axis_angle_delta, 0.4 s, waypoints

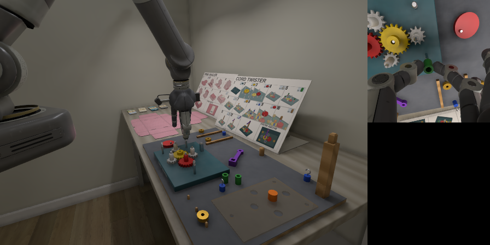R 517 -166 103, 6 5 -100, 75 65 7, 13, tips 0 -20 176, 30 99 175, 0 17 178, -30 95 176. Base. Camera -63 -547 374, 79 52 -32, 53 -85 -8

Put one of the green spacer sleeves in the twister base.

position: 0.0 0.0 -2.3; rotation: -0.54 -0.82 0.17 0.1; gripper: 0.0; thumb: 0.0 0.5 -0.2; index: 0.0 0.0 0.0; middle: 0.0 -0.8 -0.3; ring: 0.0 0.0 0.0
base: 0.0 0.0 0.0
